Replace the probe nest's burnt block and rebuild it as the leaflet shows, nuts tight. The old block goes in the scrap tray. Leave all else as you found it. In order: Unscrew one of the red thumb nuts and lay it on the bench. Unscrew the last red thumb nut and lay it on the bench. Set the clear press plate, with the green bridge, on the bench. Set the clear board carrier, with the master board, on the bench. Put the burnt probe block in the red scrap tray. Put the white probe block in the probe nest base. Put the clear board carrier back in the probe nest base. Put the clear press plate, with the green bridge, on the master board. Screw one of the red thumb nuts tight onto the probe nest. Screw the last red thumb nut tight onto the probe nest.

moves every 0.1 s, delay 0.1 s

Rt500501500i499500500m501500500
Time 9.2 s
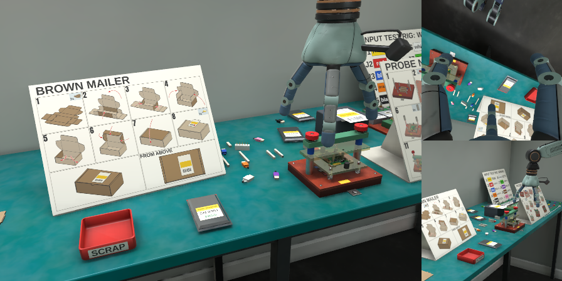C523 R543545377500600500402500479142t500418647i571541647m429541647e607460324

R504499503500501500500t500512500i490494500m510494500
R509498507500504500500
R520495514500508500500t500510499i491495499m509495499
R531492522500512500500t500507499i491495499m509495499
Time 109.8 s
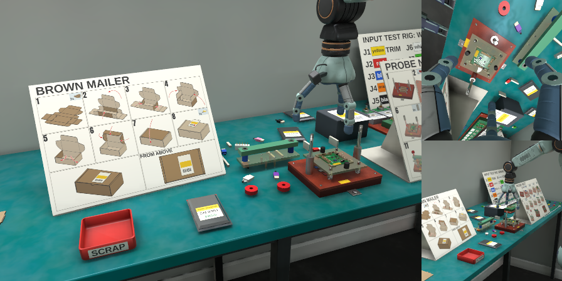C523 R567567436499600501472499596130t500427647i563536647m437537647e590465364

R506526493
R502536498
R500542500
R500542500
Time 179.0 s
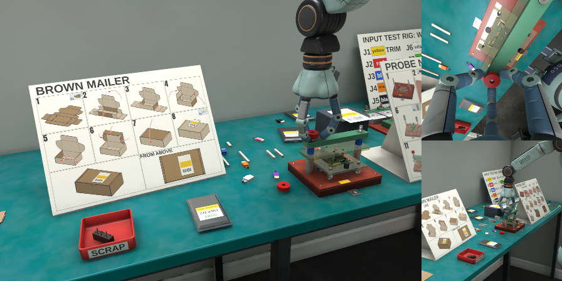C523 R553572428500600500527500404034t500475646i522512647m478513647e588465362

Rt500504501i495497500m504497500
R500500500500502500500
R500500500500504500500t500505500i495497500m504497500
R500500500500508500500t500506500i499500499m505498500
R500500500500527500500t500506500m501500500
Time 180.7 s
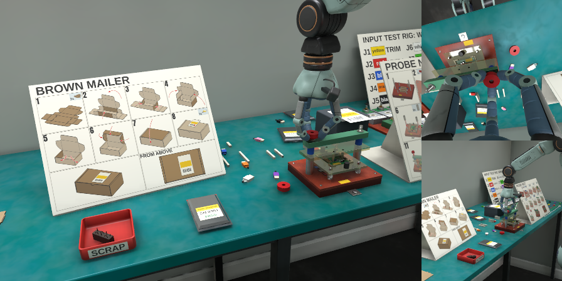C523 R553572428500600500415500553023t500480646i517510646m484510646e588464362

R500500500500559500500
R500500500500559500500
R500500500500559500500i485490492m514489492
R500500500500559500500
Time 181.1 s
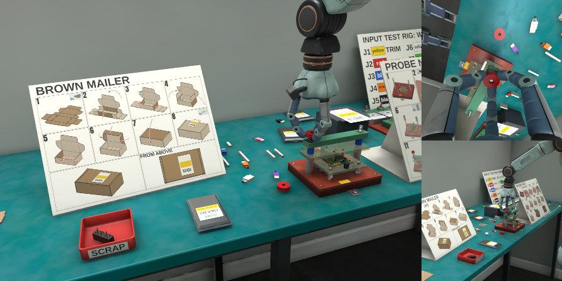C523 R553572428500600500488500599023t500480646i516510646m483510646e588465362

R500500500500559500500
R500500499500559500500
R499500500500559500500
R499500500500559500500
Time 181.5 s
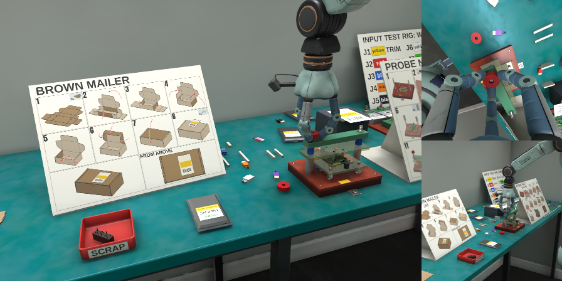C523 R553572428500600500570500572023t500480646i517510646m483510646e588465362

R499500500500559500500
R499500500501559500500
R499500500501560500500
R499500500500560500500i485489492m515489491
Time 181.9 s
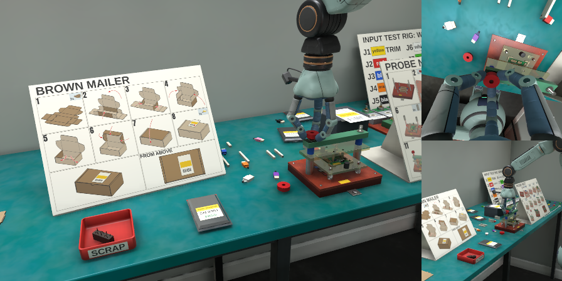C523 R553572428500600500600500492023t500480646i516510646m483510646e588465362

R499500501500555500500
R499500501500535500500
hold
hold
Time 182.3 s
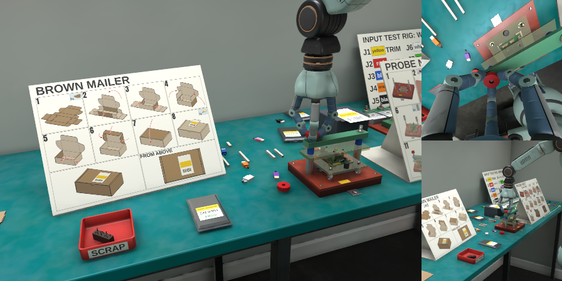C523 R553572427500600500568500427023t500480646i517510647m483510646e588465362

hold
Rt500507497i492494496m507494496
R499499501500498500500t500499500i499500500m501500500
R499499501500496500500t500498500i502501500m498501500
R500500501500491500500t500496500i503502500m497502500
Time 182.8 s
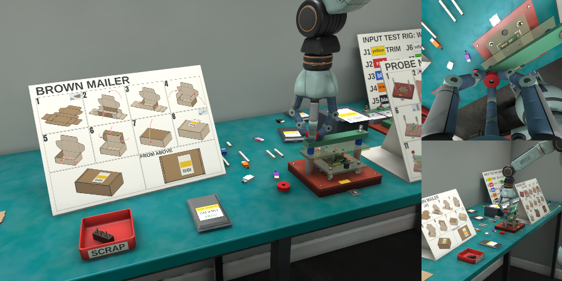C523 R553572427500600500568499426025t500479646i518511647m482511647e588465362

R500500500500472501500t500496500i503501500m497501500
R500500500500452501500t500498500m498501500
R500500500500443500500t500499500i502501500
R500500500500441500500m499501500
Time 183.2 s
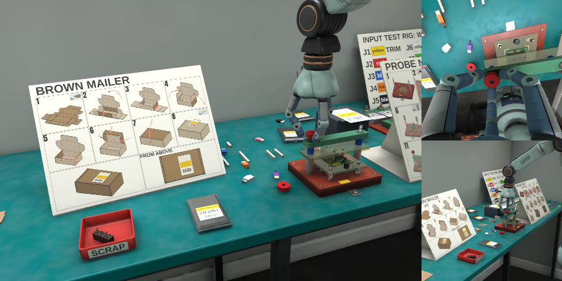C523 R553572428500600500595500469032t500476646i521512647m479512647e588464362

R500500500500441500500
R500500500500441500500t500499500m499500500
R500500500500441500500m499500500
R500500500500441500500
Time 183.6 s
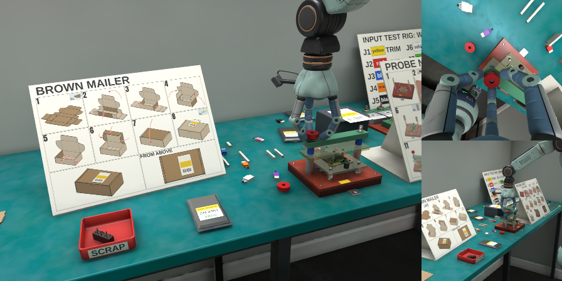C523 R553572428500600500584500554034t500475646i522513647m479513647e588465362

R500500500500441501500
R500500500500441501500
R500500500500441500500
R500500500500440500500
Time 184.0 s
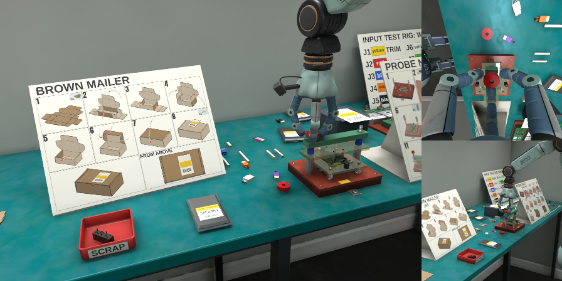C523 R553572428500600500511500599035t500475646i522513647m478513647e588464362

R500500500500440500500
R500500500500441500500
R500500500500442500500
R500500500500441500500
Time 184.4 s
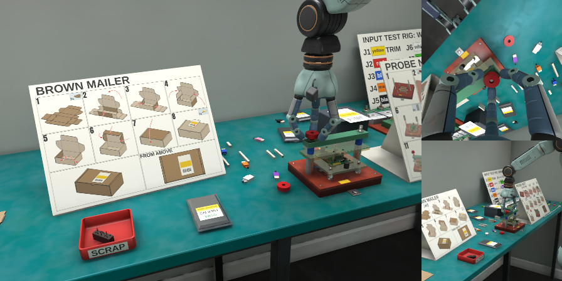C523 R553572428500600500430500571035t500475646i522513647m478513647e588464362

R500500500500441500500
R500500500500441500500
R500500500501440500500
R500500500501441500500
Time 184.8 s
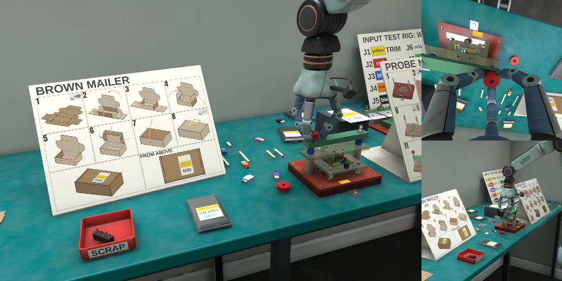C523 R553572428500600500400500490035t500475646i522513647m478513647e588465362

R500500500500441500500
R500500500500441500500
R500500500500441500500
R500500500500441500500
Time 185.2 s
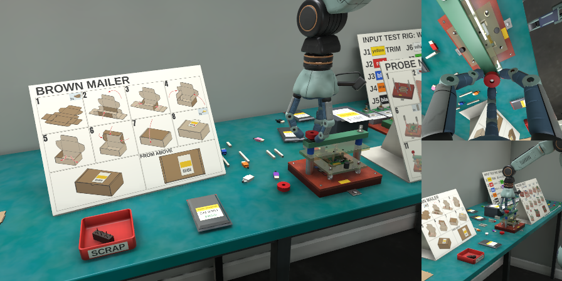C523 R553572428500600500445500417035t500475646i522513647m478513647e588464362

R500500500500441500500
R500500500501445500500
R500500500501466500500
R500500500500487500500
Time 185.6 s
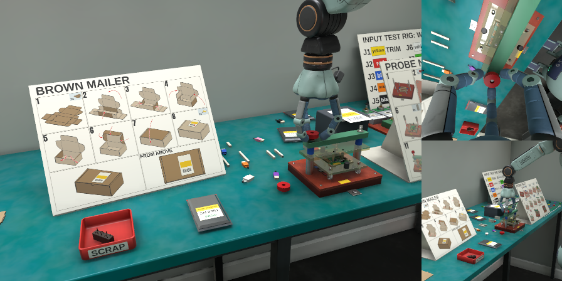C523 R553572428500600500523500403035t500475646i522513647m478513647e588464362

hold
hold
R500500500500502500500t500505500i495497500m505497500
R500500500500503500500
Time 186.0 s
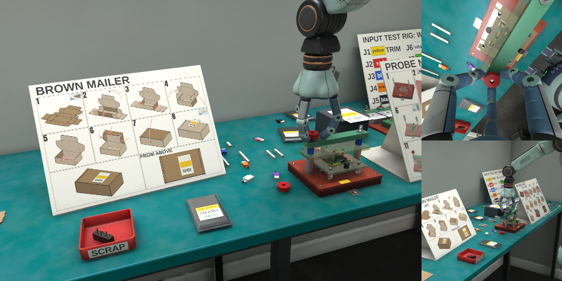C523 R553572428500600500527500404034t500475646i522513647m478513647e588465362

R500500500500503500500t500505500i495497500m505497500
R500500500500508500500t500505500i499499499m505497500
R500500500500527500500t500502499i495497498m504498498
R500501500500548500500t500507497i488494495m510494495
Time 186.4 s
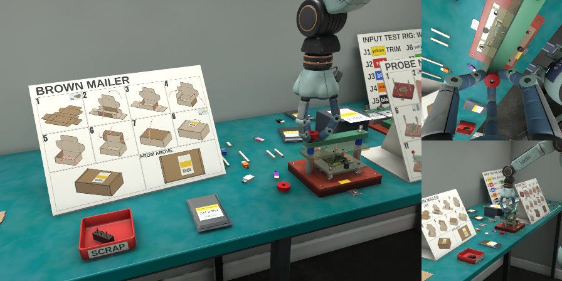C523 R553572428500600500516500401026t500480647i519511647m483511648e588464362

R500501500500557500500t500510495i482491492m514491492
R500500500500559500500t500512494i481491490m516489491
R500500500500559500500
R500500500500560500500
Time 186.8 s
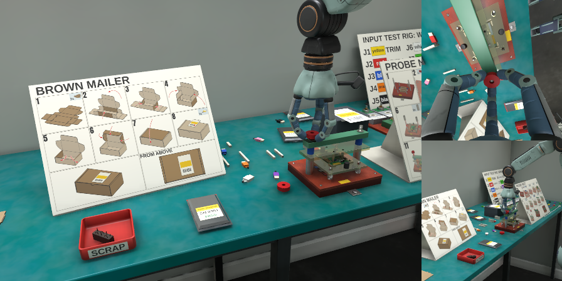C523 R553572428500600500437500422023t500481646i518509647m483510647e588464362

R500500500500560500500i482493491m516490491
R499500500500559500500
R500500500500559500500
R500500501499559500500
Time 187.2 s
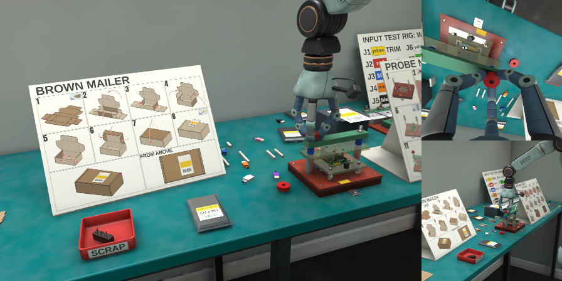C523 R553573427500600500400500501023t500480646i517509647m483509646e588464362

R500500501499559500500
R500500500500559500500
R500500500500560500500
R500500500500560500500
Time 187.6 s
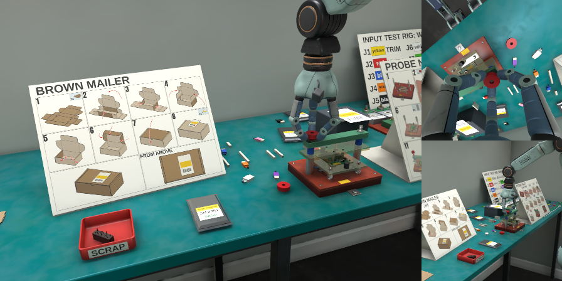C523 R553573427500600500438500578023t500480646i517509647m483510646e588465362

R500500500500559500500
R500500500500559500500
R500500500500559500500i482494491m516490491
R500500500500559500500
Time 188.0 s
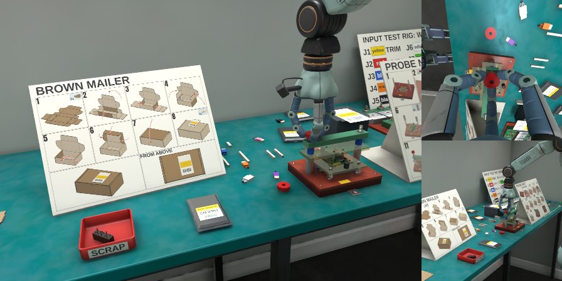C523 R553573428500600500521500598023t500480646i517509647m483510646e588465362

R500500500500559500500
R500500500500559500500
R500500500500559500500
R500500500500559500500
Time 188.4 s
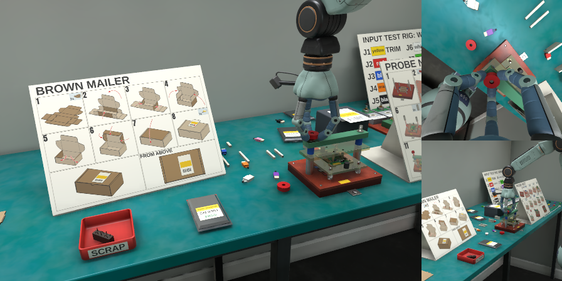C523 R553573428500600500589500545023t500481646i517510647m483509646e588465363

R500500500500559500500
R500500500500560500500
R500500500500559500500
R500500500500555500500
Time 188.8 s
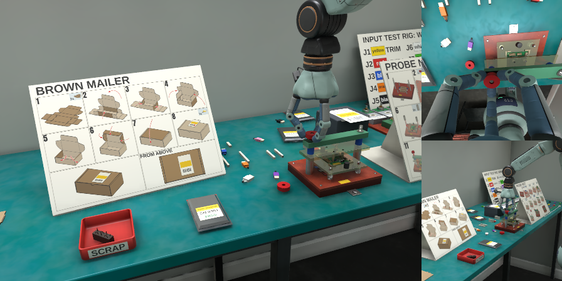C523 R553573428500600500591500459023t500481646i517510646m483509646e588465363

R500500500500535500500
R500500500500513500500
Rt500509496i484495493m514491492
Rt500507497i487497495m512492494
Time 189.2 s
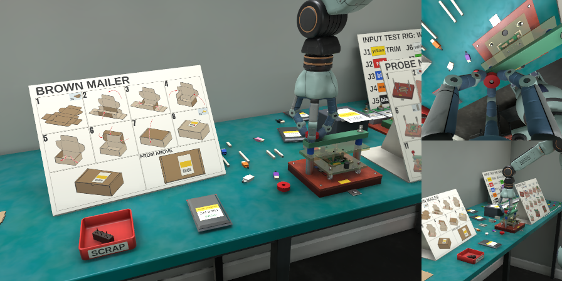C523 R553573428500600500567500425023t500481646i517510646m483509646e588465363

Rt500506498i490498496m509494496
R499499499500499500500t500502500i497499499m504498499
R499499499500498500500t500499500i501500500m500501500
R499500499500497500500t500497500i503501500m498502500
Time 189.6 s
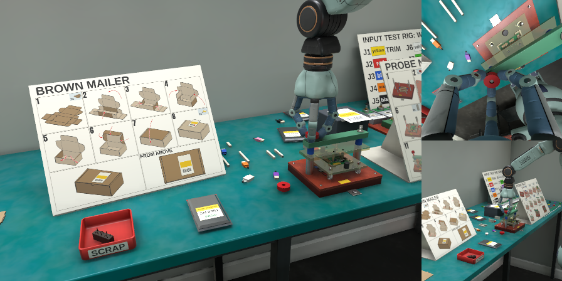C523 R553573428500600500567500426025t500480647i518511647m482510647e588465363

R500500500500492500500t500496499i503501499m497502499
R500500500500472500500
R500500500501452500500t500499500i502501500m497502500
R500500500501443500500
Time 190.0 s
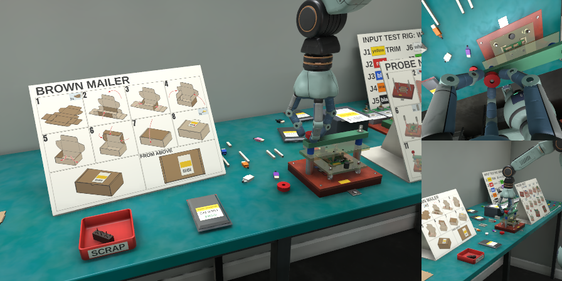C523 R553573427500600500586500449031t500476646i521512646m480511646e588465362

R500500500500442500500t500499500
R500500500500441500500t500499500
R500500500500440500500
R500500500500441500500
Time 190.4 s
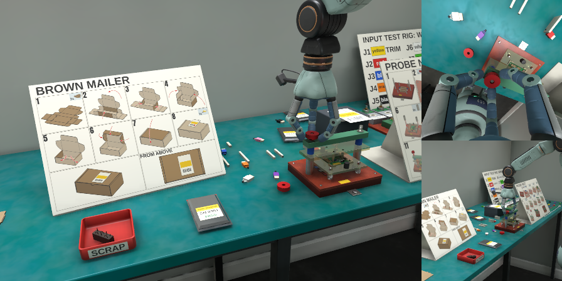C523 R553573427500600500594500534034t500475646i522512647m478513647e588464362

R500500500500441500500
R500500500500441500500
R501500500500440500500
R500500500500441500500
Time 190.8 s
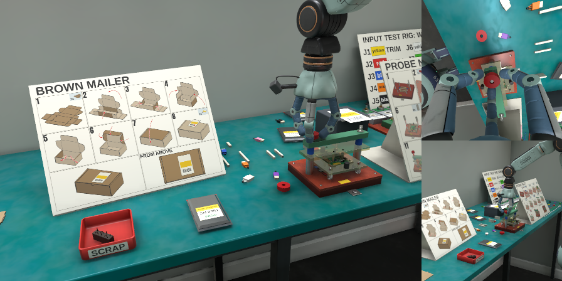C523 R553573427500600500533500594034t500475646i522512647m478513647e588464362

R500500500500441500500
R500500500500440499500
R500500500500440499500
R500500500500441500500
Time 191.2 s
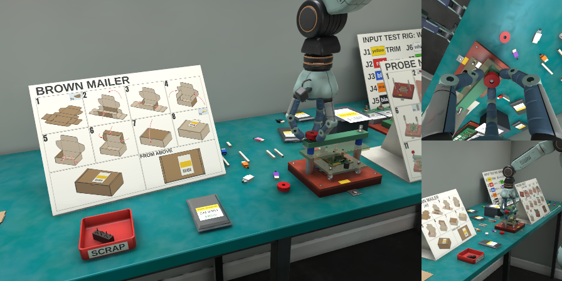C523 R553573427500600500447500585034t500475646i522512647m478513647e588464362

R500500500500441500500
R500500500500441500500
R500500500500440500500
R500500500500441500500
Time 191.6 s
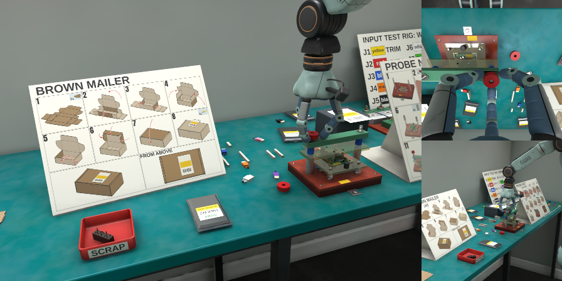C523 R553573427500600500401500513034t500475646i522512647m478513647e588464362

R500500500500441500500
R500500500500441500500
R500500500500441500500
R500500500500441500500
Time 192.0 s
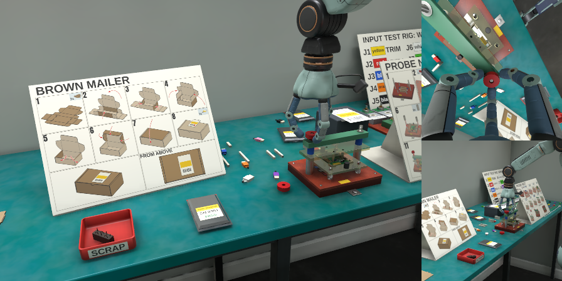C523 R553573427500600500428500431034t500475646i522512647m478513647e588464362

R500500500501441500500
R500500500501440500500
R500500500500445500500
R500500500500465500500
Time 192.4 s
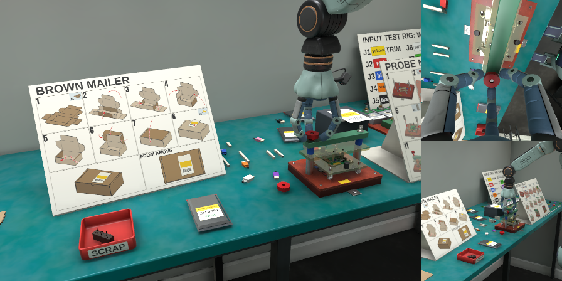C523 R553573427500600500507500400034t500475646i522512647m478513647e588464362

hold
R500500500
hold
Rt500503501i495497500m504498500
hold
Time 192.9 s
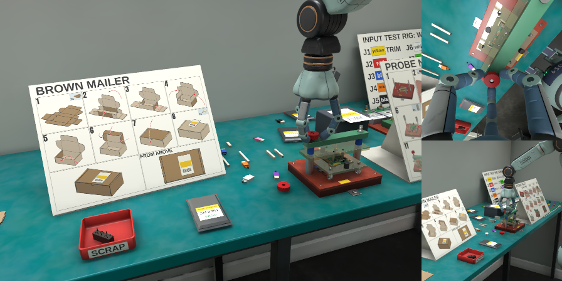C523 R553573427500600500527500404034t500475646i522512647m478513647e588464362

R500500500500502500500t500504500i495497500m504498500
R500500500500504500500t500505500i499500500m504497500
R500500500500508500500t500505500m502499500
R500500500500527500500t500502499i495497498m503498498
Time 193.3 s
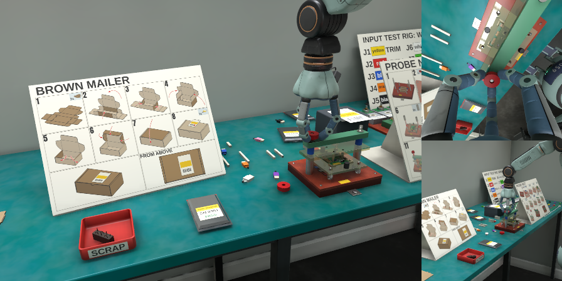C523 R553573428500600500524500403026t500479647i518510647m481511647e588464362

R500501500500548500500t500506496i488493494m509495495
R500501500500557500500t500509495i484491492m513493493
R500500500500559500500t500511495i483492491m513493493
R500500500499559500500t500512495i482491491m514492493
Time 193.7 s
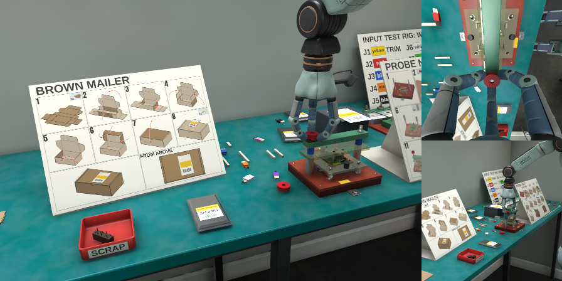C523 R553573428500600500465500406024t500480646i518509647m483510646e588464362

R500500500499559500500m515492493
R500499500500559500500
R500499499500559500500
R500500499500559500500
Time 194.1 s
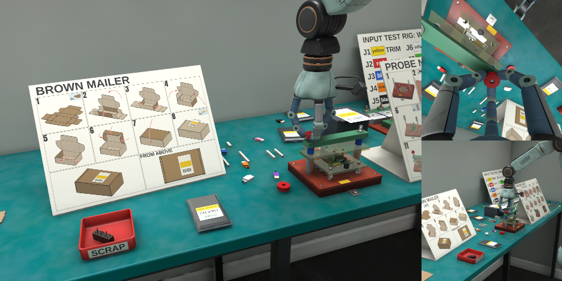C523 R553573428500600500405500468023t500480646i517509647m483509646e588465363

R500500500500559500500
R500500500500559500500
R499500500500559500500
R499500500500559500500m516494492
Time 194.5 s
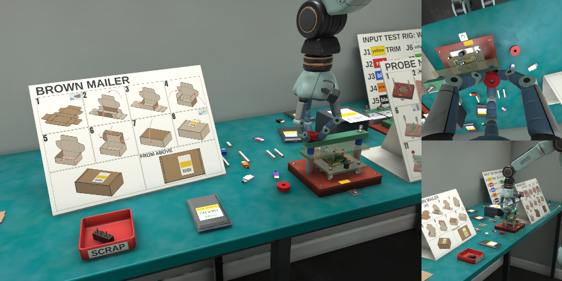C523 R553573428500600500415500553023t500480646i517509646m483509646e588465363

R499500500500560500500
R499500500500560500500
R499500500500559501500
R499500500500559501500
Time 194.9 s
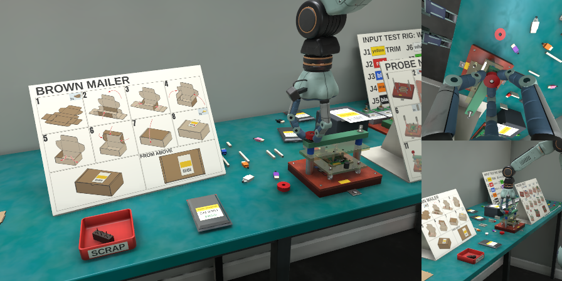C523 R553573428501600500488500599023t500480646i517509646m483509646e588465363

R499500500500559500500
R499500500500559500500
R499500501500560500500
R499500501500559500500
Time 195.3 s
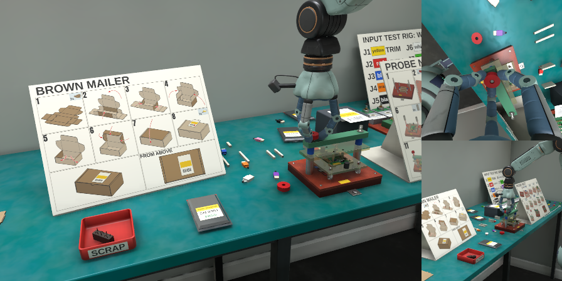C523 R553573427500600500570500572023t500481646i517510647m483509646e588465363

R500500501501559500500
R500500501501559500500
R500500501500560500500
R500500501500558500500
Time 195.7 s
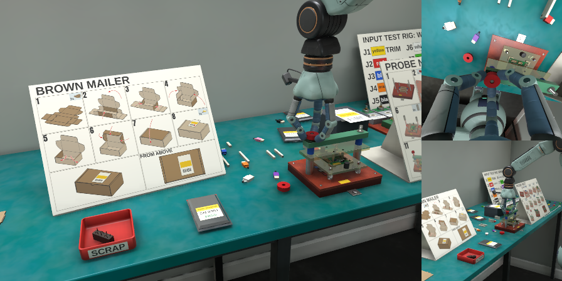C523 R553573427500600500600500491023t500481646i517510647m483509646e588465362

R500500500500554500500
R500500500500534500500
R500500501500513500500
Rt500510496i485491493m514495494
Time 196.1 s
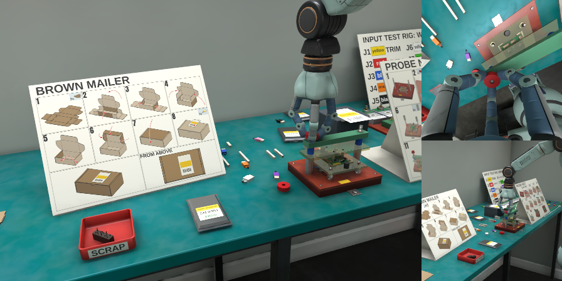C523 R553573427500600500568500427023t500481646i517509647m483509646e588465363

Rt500508497i488493494m511497495
Rt500506497i490494495m509497496
R501500500500499500500t500502499i496498499m503499499
R501500500500498500500t500499500i501500500m499500500
R500500500500497500500t500497500i503501500m498501500
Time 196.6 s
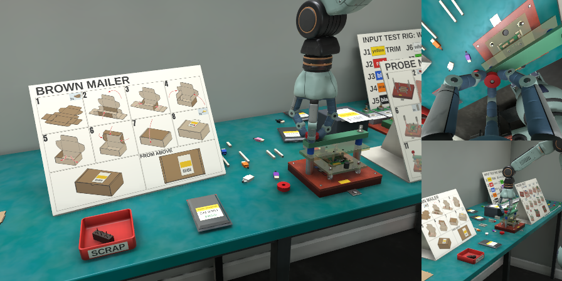C523 R553573428500600500567500426024t500480646i518510647m483510646e588465363

R500500500500492500500t500496500i504502500m497502500
R500500500500473500500
R500500500500453500500t500499500
R500500500500443500500m499501500
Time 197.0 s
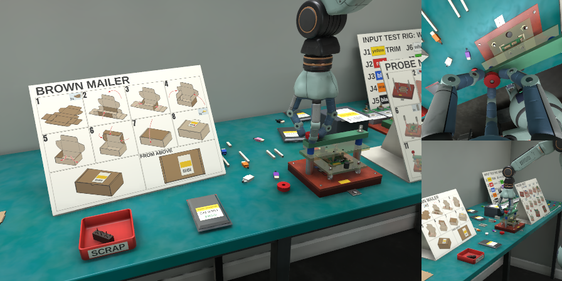C523 R553573428500600500580500440031t500476646i521512647m480511646e588465363

R500500500500442500500t500499500m499501500
R500500500500442500500i500501499
R500500500500441500500
R500500500500441500500
